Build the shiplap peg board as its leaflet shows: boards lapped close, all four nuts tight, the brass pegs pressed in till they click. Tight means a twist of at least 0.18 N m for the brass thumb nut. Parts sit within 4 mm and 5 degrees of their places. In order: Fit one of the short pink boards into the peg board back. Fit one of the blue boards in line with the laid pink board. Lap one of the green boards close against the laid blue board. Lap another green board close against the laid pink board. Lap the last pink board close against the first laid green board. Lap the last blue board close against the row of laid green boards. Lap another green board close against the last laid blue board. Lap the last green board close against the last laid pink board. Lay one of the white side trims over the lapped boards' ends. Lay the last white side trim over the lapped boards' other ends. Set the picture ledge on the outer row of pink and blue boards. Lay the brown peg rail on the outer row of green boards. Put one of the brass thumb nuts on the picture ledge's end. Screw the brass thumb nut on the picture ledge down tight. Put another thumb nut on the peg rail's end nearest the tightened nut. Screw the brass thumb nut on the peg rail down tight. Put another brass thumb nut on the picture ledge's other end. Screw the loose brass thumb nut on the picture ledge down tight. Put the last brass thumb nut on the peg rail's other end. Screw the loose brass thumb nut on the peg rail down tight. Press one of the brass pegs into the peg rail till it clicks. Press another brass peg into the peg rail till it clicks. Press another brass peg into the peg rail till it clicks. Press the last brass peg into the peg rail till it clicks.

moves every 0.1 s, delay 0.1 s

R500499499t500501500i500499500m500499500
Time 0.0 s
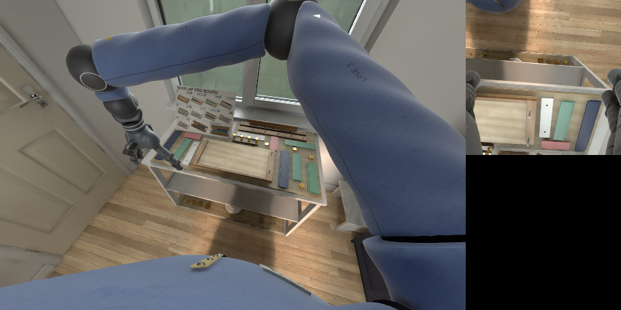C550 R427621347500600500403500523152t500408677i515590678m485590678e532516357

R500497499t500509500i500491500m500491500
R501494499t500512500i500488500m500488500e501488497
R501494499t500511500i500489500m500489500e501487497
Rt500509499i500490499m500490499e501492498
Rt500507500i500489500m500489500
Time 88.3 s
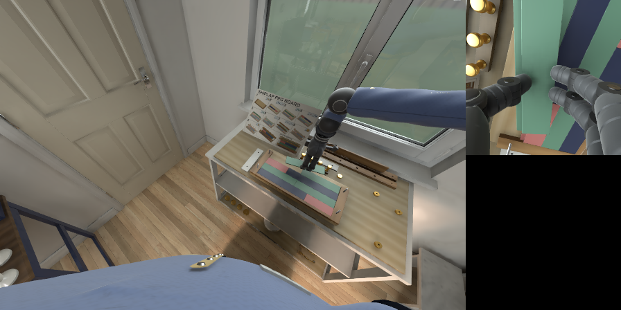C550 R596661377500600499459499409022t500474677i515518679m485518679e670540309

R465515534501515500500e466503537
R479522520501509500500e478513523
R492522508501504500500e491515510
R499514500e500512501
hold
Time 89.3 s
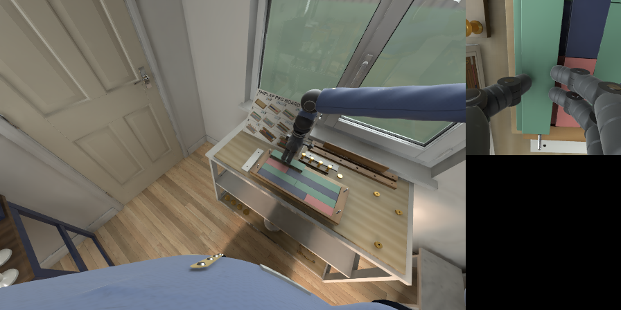C550 R581671392500600500440500420022t500474677i515518679m485518679e656543326

R499505499502500502500
R502504497
R503502495
R502500496
R500501498499500499500
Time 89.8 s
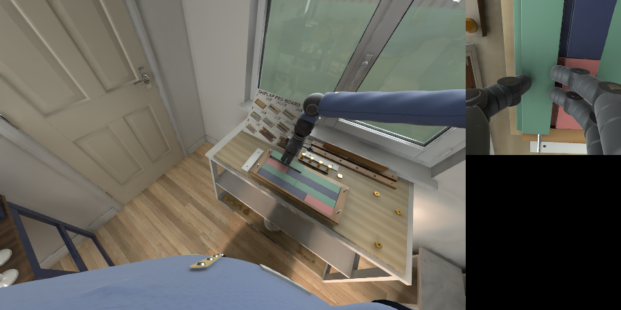C550 R581674392497600502440500420022t500474677i515518679m485518679e658546323

R499502500498500497500
R498504500497500496500m500491496
R498502500t500509497i500495498m500495497
Rt500502499i500503499m500503499
R500498499t500498499i500509499m500509499
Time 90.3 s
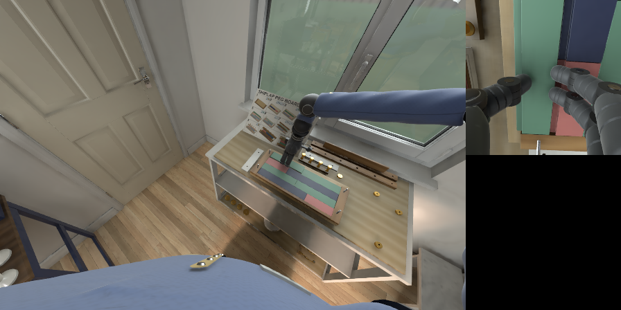C550 R581676391501600499440500420022t500474677i515518679m485518679e655546326

Rt500497499i500509499m500509499
Rt500496500m500508500
Ri500503500m500503500
hold
R499499500499500501500
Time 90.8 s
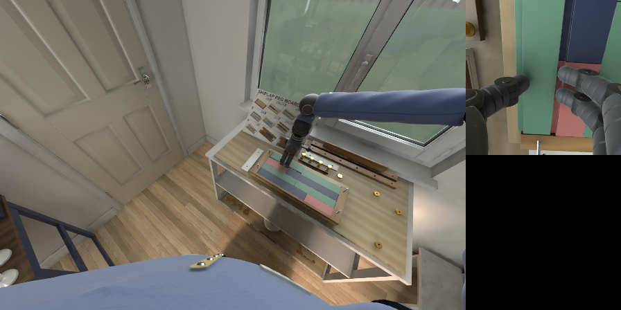C550 R581675392501600499440500420034t500471676i515527678m485528678e655546327

R503500504495500505500
R506501508490500508500
R504500506489500509500
R498498499491500507500
R494497494
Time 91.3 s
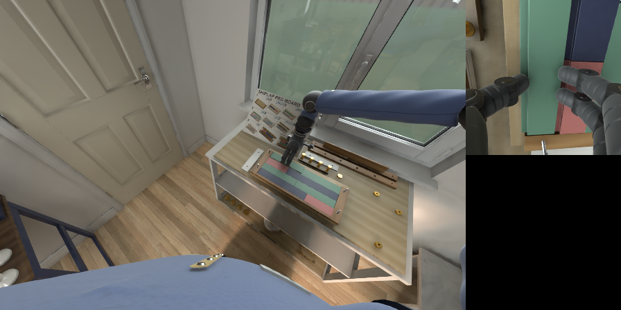C550 R583676394491599488441485421034t500471677i515527678m485528678e654548327

R493498492499500501500
R494499493
R496499495
R497499497t500503499
Rt500505499
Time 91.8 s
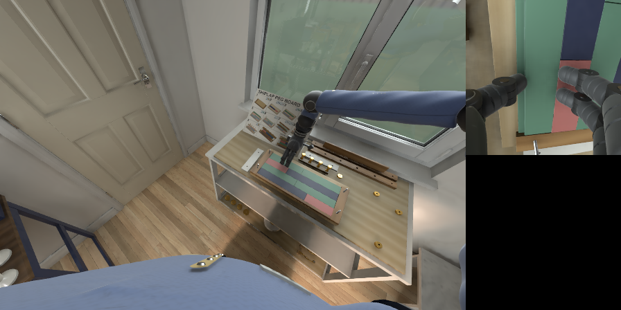C550 R581676391488598485441480422038t500467677i515527678m485528678e654549327

hold
Rt500506499
R498499499t500507498
R500495501501500499500t500508498
R501491503503501498500t500504499i500498500m500497500
R496488504503505498500t500504499i500499500m500498500
R488488503502510498500t500505499i500496499m500495499e498496503
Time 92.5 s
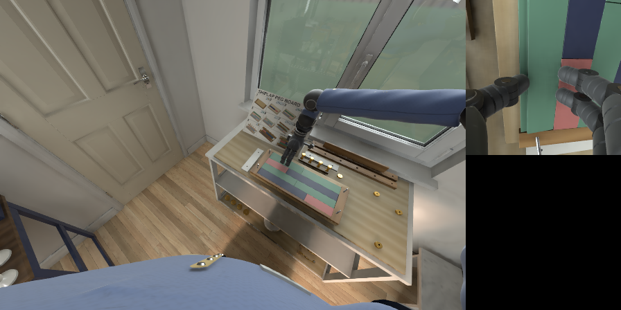C550 R581674392490599487440484422033t500472676i515527678m485526678e655548326

R477492503501519498500t500509497i500493498m500493498
R468496505501527498500t500501501i500499501m500500501
R464499506502531498500t500500501i500500501m500500501
R464498506502531497500t500496502i500503501m500503501
R464498505502531497500m500502500e483511515
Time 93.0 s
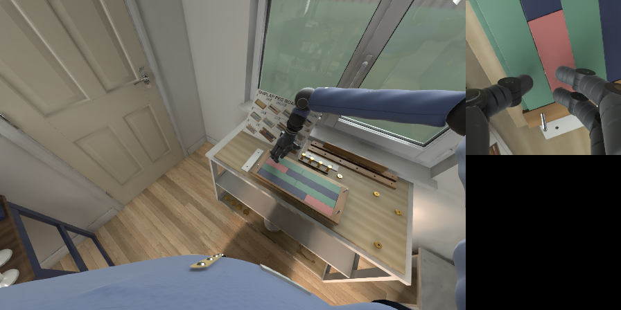C550 R568672395490599495412488454026t500475676i515524678m485523678e651551329

R463499505501531497500i500501500e478509518
R463498506501532497500e476506518
R463498506500532497500e470493522
R463500505500531497500e467494524
R463499506500531497500e465492523
